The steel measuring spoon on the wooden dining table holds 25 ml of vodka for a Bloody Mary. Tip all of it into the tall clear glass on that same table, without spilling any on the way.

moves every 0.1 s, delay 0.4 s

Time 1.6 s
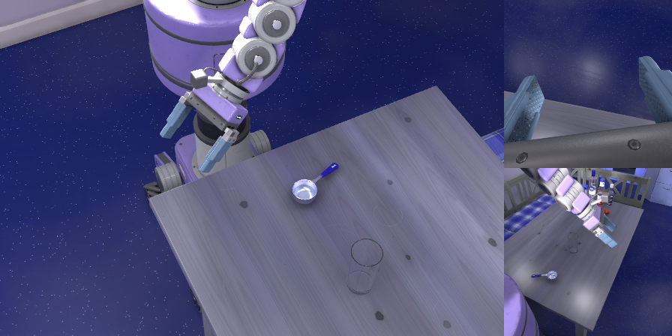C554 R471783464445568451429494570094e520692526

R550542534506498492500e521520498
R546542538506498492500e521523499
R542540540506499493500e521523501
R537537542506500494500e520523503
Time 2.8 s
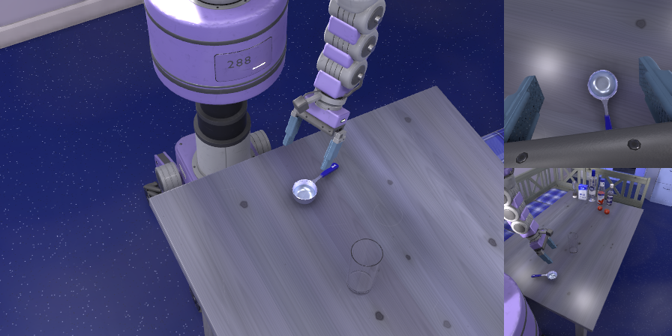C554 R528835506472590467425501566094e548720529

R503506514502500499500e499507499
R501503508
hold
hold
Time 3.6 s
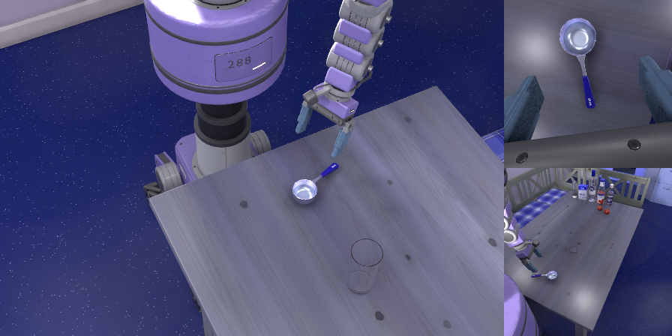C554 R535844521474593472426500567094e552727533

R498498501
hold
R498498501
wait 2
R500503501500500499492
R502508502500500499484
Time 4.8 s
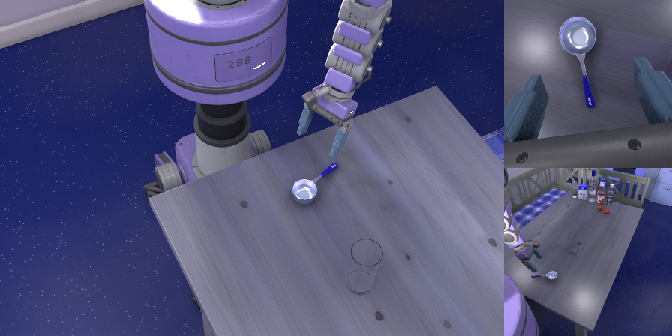C554 R535847521475593472426500567078e554731533

R505535502500500499492
R503529501
R502523500500499499491
R499517500
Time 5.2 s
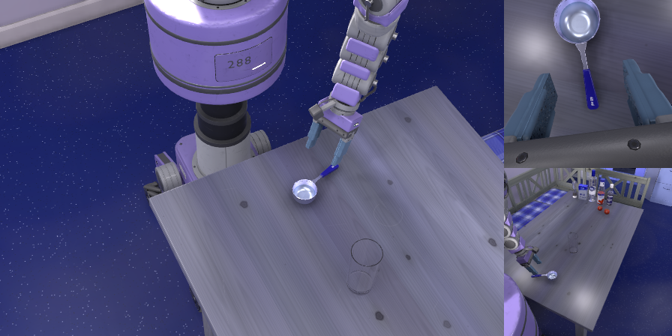C554 R539862523474592472426499568062e562746535

R497513500500500500492
R498509499
R499506499500500499500
R499503499
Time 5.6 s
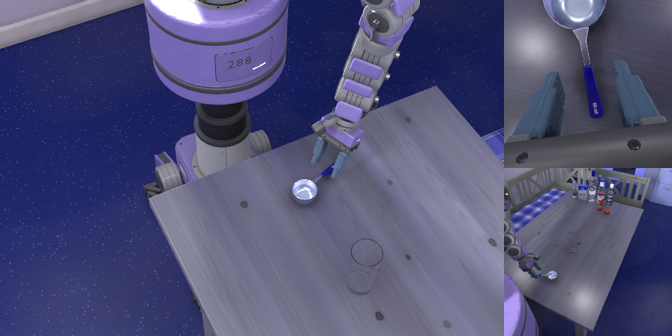C554 R541874523474593472426500567045e565758535

hold
hold
R498498501500500500462
hold
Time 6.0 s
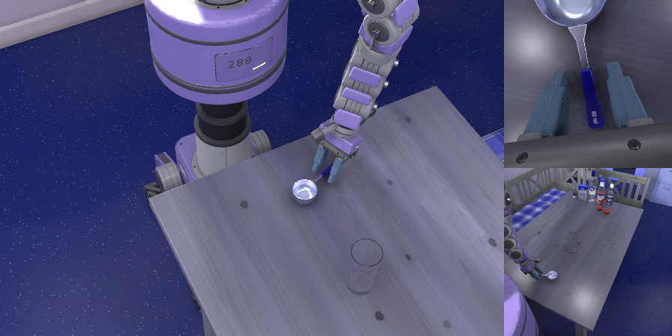C554 R541879522474593473426500567038e565761535

hold
R499499500
hold
hold
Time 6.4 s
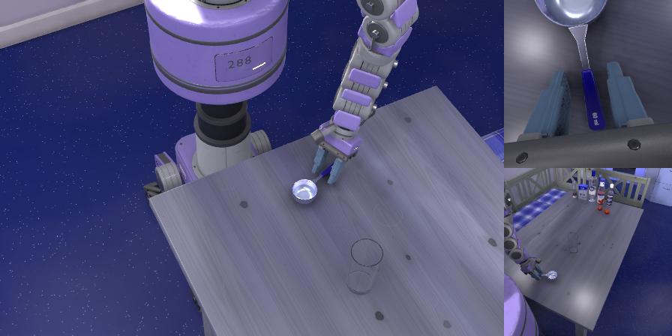C554 R541879522475593473426500567030e565761535

hold
hold
R499496500
R499492500
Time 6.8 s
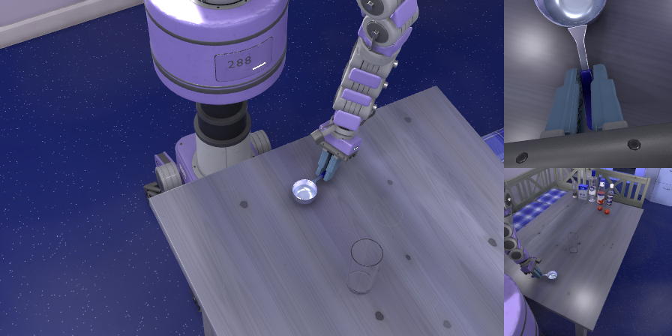C554 R541879522474593473426500568013e565761535

R498486501
R498482501500499500500
R498484501500498500500
R498489501
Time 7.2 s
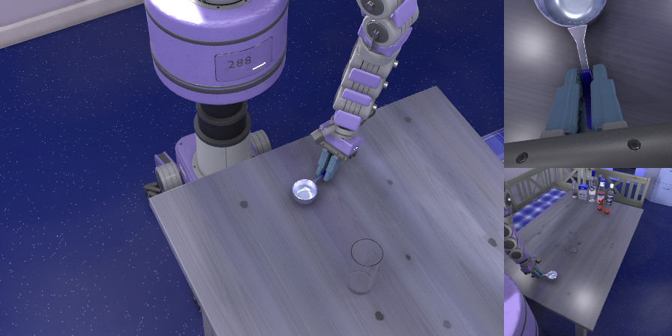C554 R541878522475593473426500567013e564760535

R498495500500499500500
R498498500e498501497
hold
hold
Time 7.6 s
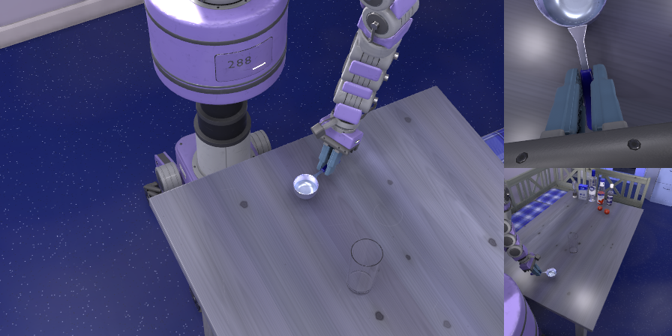C554 R541872522475593472425500566013e563754535

hold
hold
hold
R500499501
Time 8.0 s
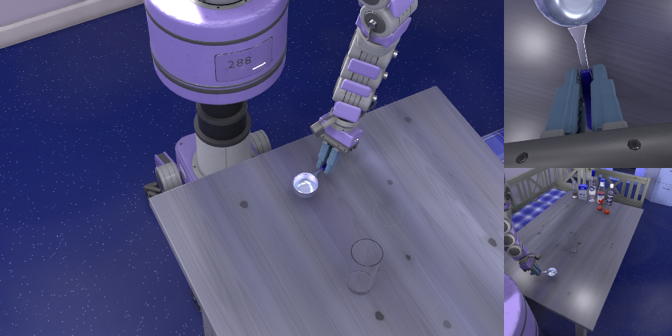C554 R540871522475593472425500566013e562753534

hold
hold
R498498501
hold
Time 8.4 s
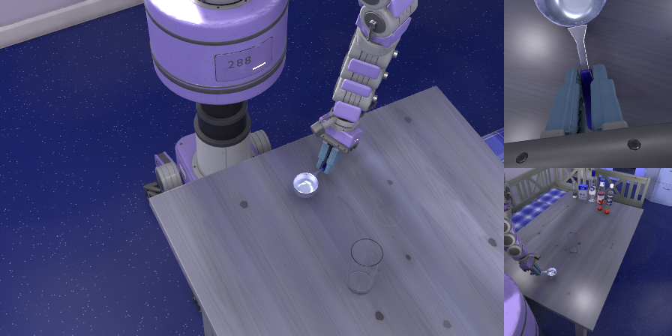C554 R541871522476593472425500566013e563754534

hold
R499495500499499500500
R498489500499497500500
R497482500500494500500
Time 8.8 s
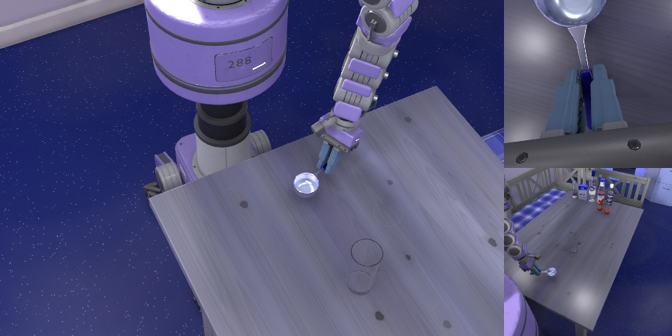C554 R541871522476593472425500566013e563753534

R497475499500491500500
R496469497500488500500
R496465494500485501500
R499462486500482501500
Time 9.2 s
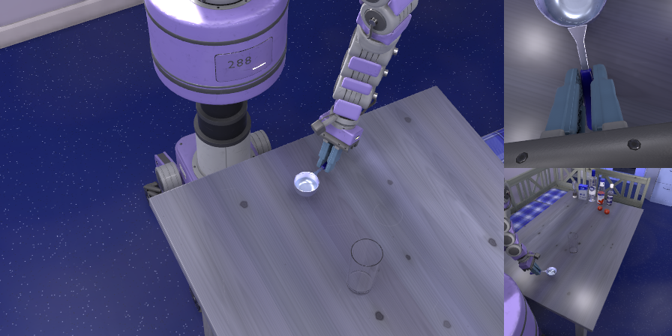C554 R541868522477593471422500563013e562750535

R501462480500481501500
R505464472499482500500
R508469466499482500500
R512474460500481500500
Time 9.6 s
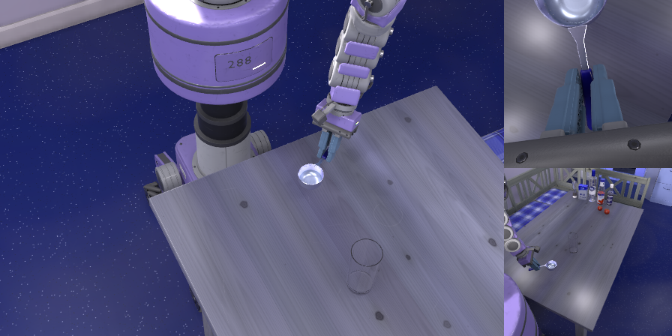C554 R540855520483593467411500546013e557735536

R514480457500481500500
R514487457499482500500
R511494461500484500500
R509498468500486499500
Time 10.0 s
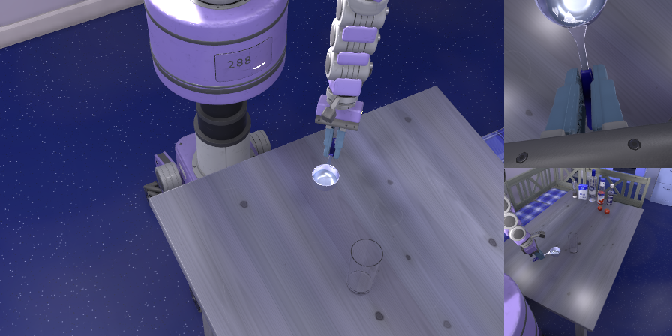C554 R543840507493593463402500519013e552721534

R506502477500489499500
R503503486499493499500
R501502492499496499500
hold
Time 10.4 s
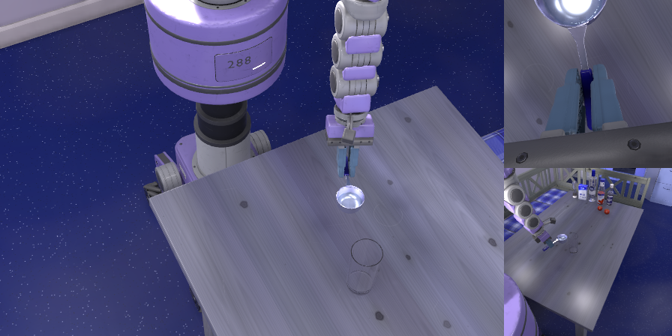C554 R549836489502593463400499493013e547719524

hold
hold
hold
hold
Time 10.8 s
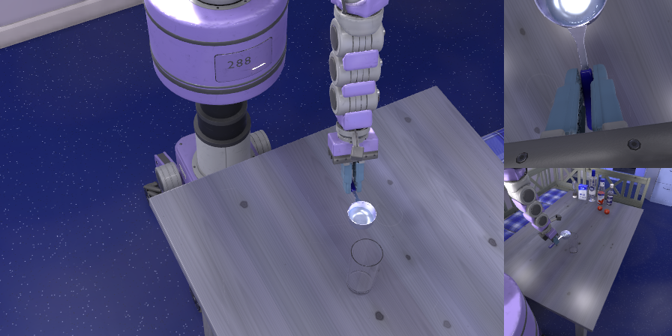C554 R550838483506593463401500483013e544721519

hold
hold
hold
hold
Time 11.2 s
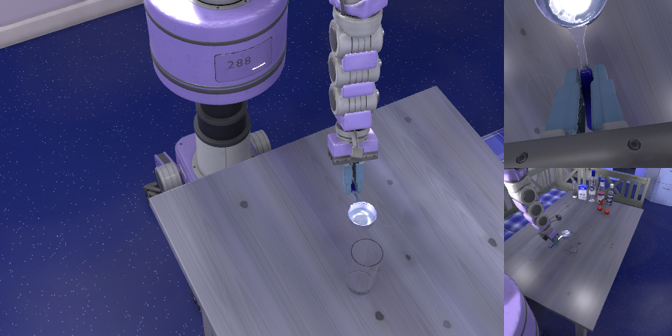C554 R550838483506593463401500483013e544721519

hold
hold
hold
R501498498501500499500
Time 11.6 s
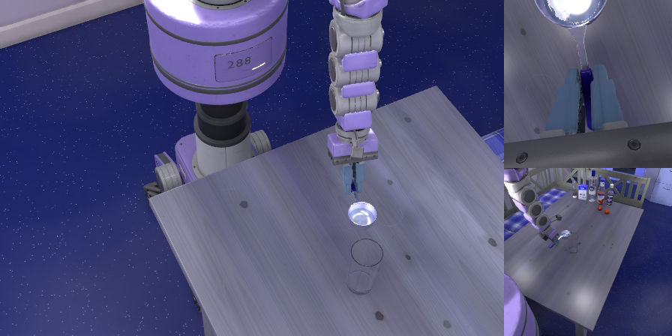C554 R550838483506593463401500483013e544721519

R504497496503501498500
R508496492507503497500
R511495489510505495500
R514493487512506493500
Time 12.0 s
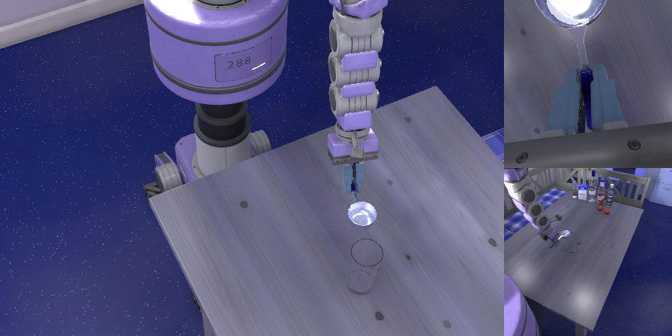C554 R550838483506593463401500483013e543720519

R515490487513507491500e489497478
R512489490514507490500
R510489492514507490500
R507489494514507490500
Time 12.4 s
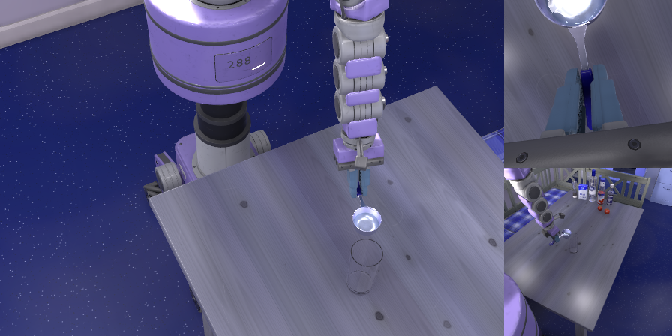C554 R555837479510596474401507489013e541719513

R504489496514507490500
R502489497514508489500
R502489496514508489500
R501489495514507489500
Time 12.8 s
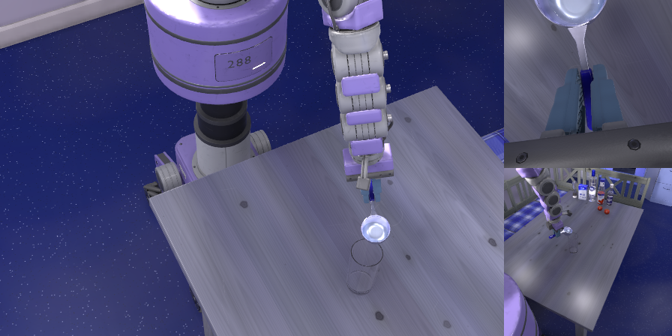C554 R561833475521597492402521502013e534718504

R500489495514507488500
R500489494513508488500
R499491493512508488500
R498492494512507488500
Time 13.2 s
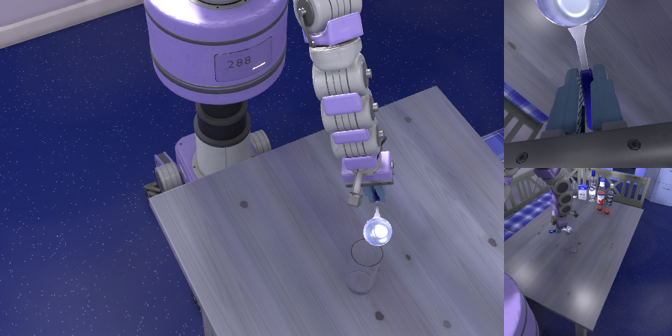C554 R562829473536593509408534519013e523719494

R497492493512507487500
R497491492511507487500
R496492493511507487500
R495493493511507487500
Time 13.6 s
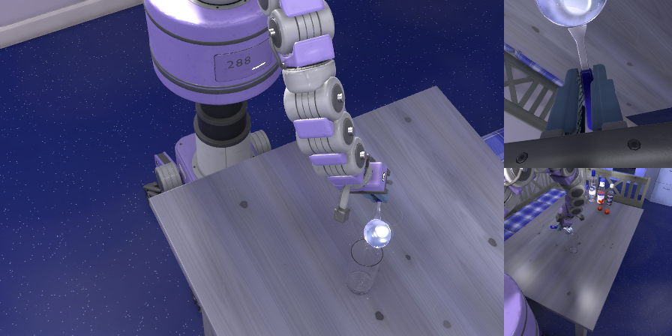C554 R563825470555581522419545538013e511725486

R495493493511507486500
R494493492510508486500
R493494493510508486500
R492495494510507486500
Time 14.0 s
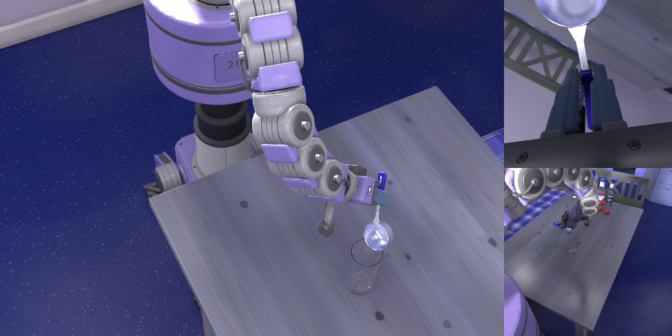C554 R561823467570566527432551552013e499733480

R492495494509506485500
R491495493509507485500
R491496494508507486500
R492496495507506487500
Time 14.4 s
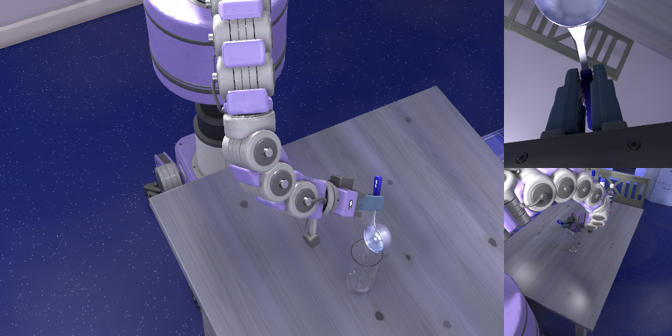C554 R558820463585546527450555567013e489744477

R493498496505505488500
R495498498504504491500
R497498500502502495500
R499498502501501498500
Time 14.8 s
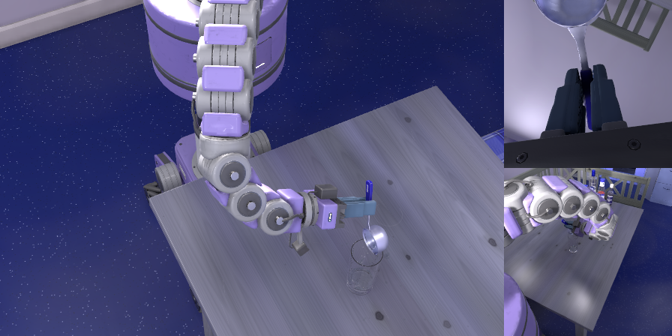C554 R554819460595523522468555578013e481756476

Re503505503
hold
hold
hold
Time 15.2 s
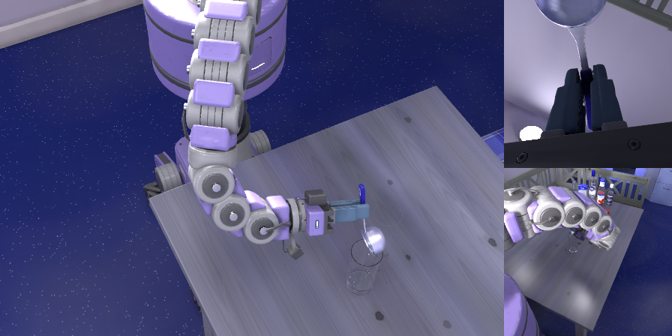C554 R552819459598512518478554581013e479762477

R501499501499500502500
R503499502498500505500
R505498503497500508500
R508497504496501512500
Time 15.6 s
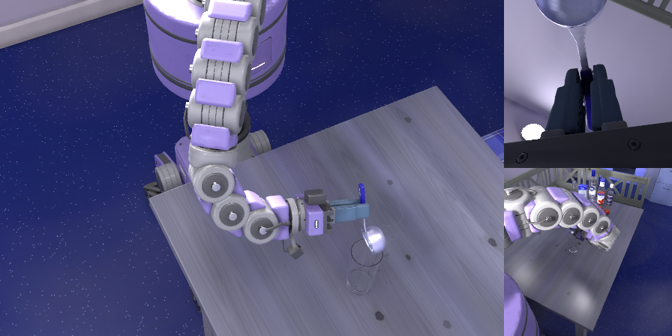C554 R552819459598511518479554582013e479762477

R510497505495501516500
R510497505494500518500
R510496505493501518500
R509497505493501518500
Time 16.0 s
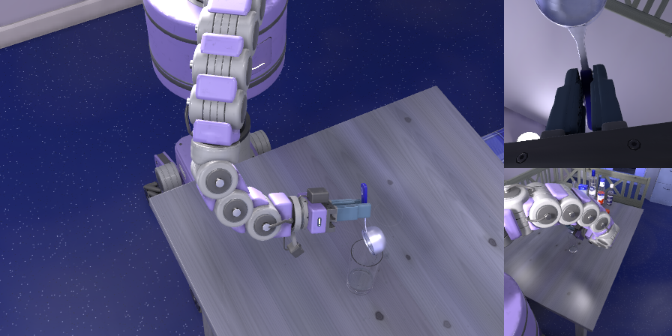C554 R554819459596521517474554580013e481754478

R507498510493501519500
R505498512493501519500
R501501521494501519500
R497503526493501518500
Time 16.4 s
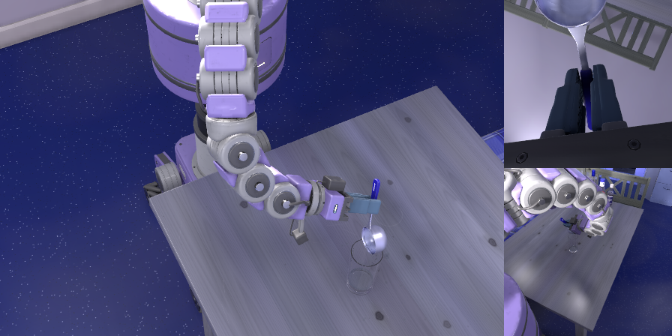C554 R558818461588546513462552576013e489736481

R494506534494500518500
R492508536494500519500
R490512538494501519500
R489514539494501519500
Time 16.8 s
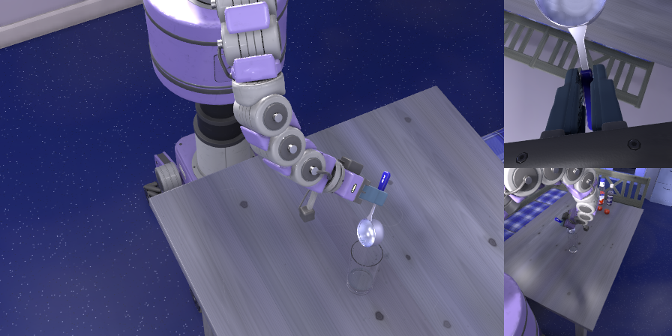C554 R560819467572569506449547573013e499721489

R488517538494501519500
R489518536494501519500
R488521537494500519500
R488523535493500519500e527514519
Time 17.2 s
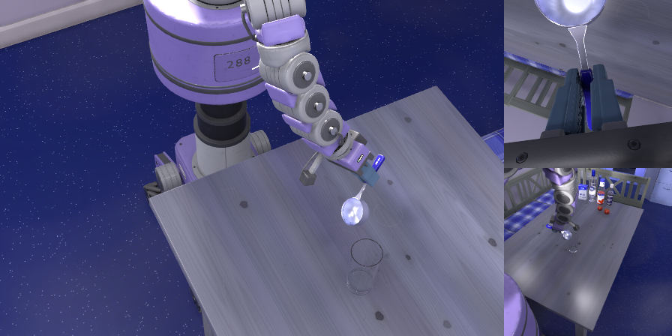C554 R556824485548588497438536569013e508713501

R487527534494501519500e535520519
R487529532494501519500
R487532530493501519500
R486535528493502518500
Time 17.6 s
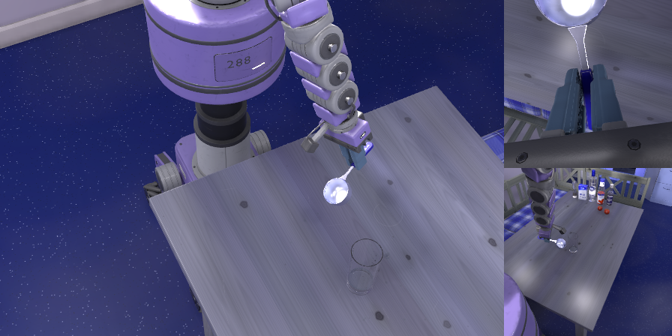C554 R552832498526596489431526567013e516716509

R486539526494502518500
R486544525494501517500
R489544520495501513500
R490543516497501508500
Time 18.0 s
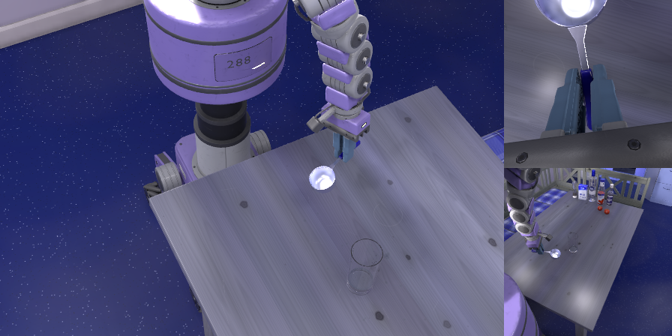C554 R547845511498598480426512567013e534728517

R493536509
R496527505
R498518503500500500500
R498514502
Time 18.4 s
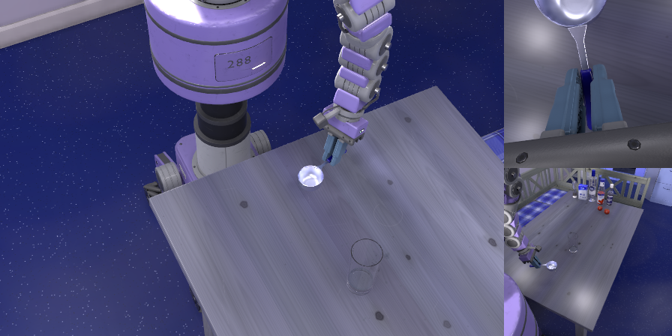C554 R542864520476593473426500568013e553749528

R499511501
R500508500
hold
hold
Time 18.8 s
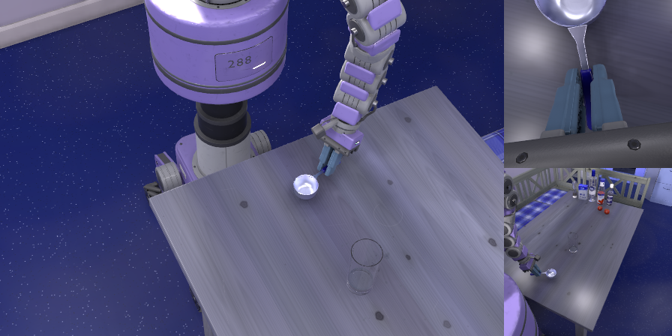C554 R541875522474593473426499568013e557759531

hold
R498499501
hold
R498499500500500500525
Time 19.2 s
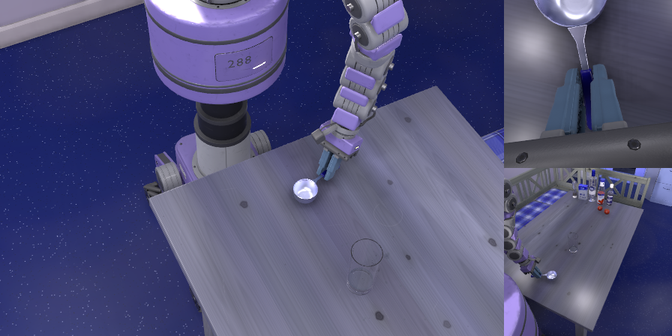C554 R541879522474593473426500568013e558761532

hold
hold
R499499501
hold
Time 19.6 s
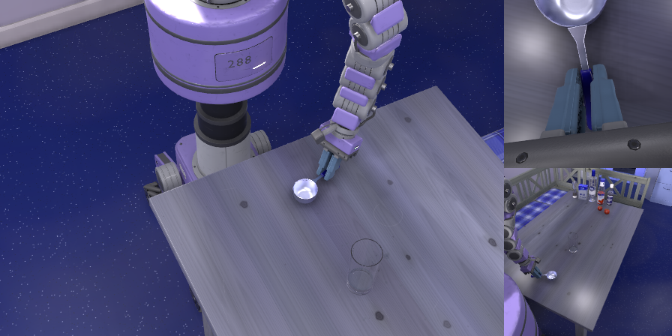C554 R541879522474593473426500568013e558761532

hold
R499498501500500500514
R500493501
R501486503500500499525
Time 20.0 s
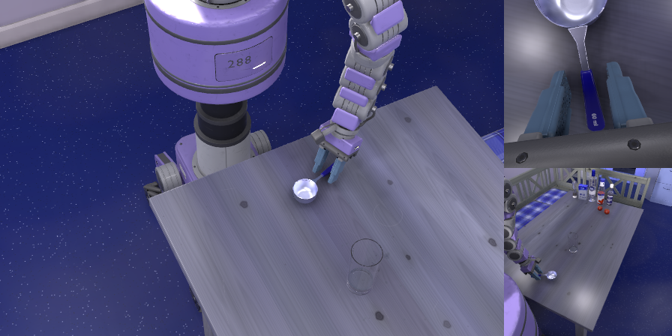C554 R541879522474593473426500568038e558761532

R504476506
R507466509500500500521
R511459515
R515455520500500501520
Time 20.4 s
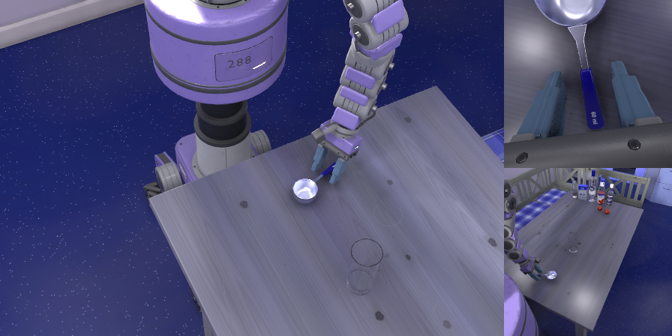C554 R541877523474593473426500568054e558758531

R515460521
R515467519500500500500
R511478515e499482510
R506486510
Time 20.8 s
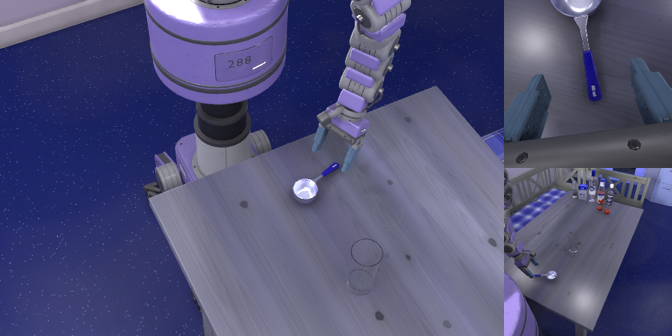C554 R546862528475593473426500568084e559742536

R501493505
hold
hold
R498499500
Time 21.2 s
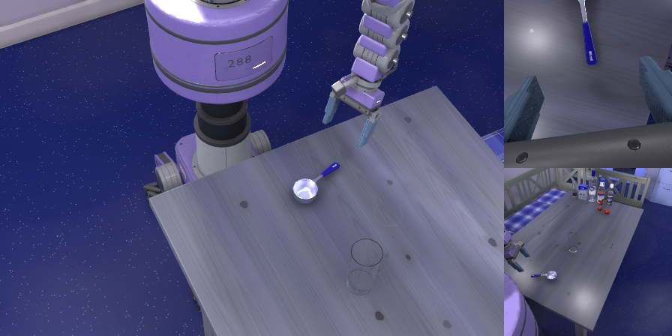C554 R552849535475593473426500568094e559733540

hold
hold
hold
hold
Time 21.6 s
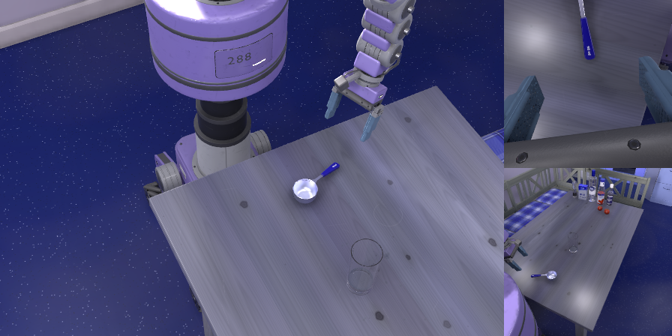C554 R553849535475593473426500568094e559732541

hold
hold
hold
hold
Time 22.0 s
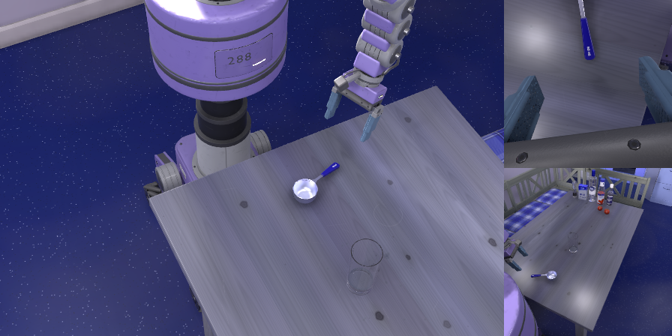C554 R553849535475593473426500568094e559732541

hold
hold
hold
hold
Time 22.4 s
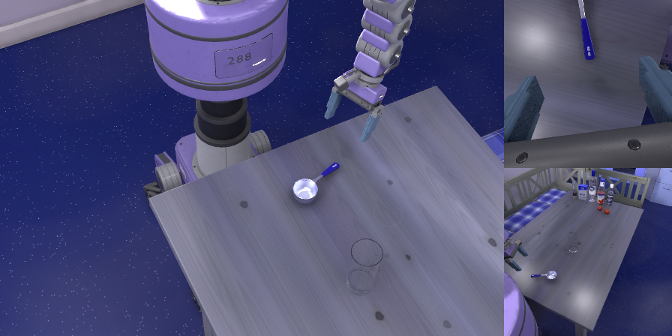C554 R553849535475593473426500568094e559732541

hold
hold
hold
hold
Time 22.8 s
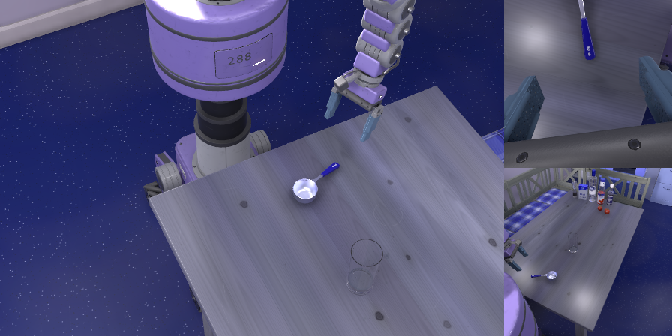C554 R553849535475593473426500568094e559732541

done
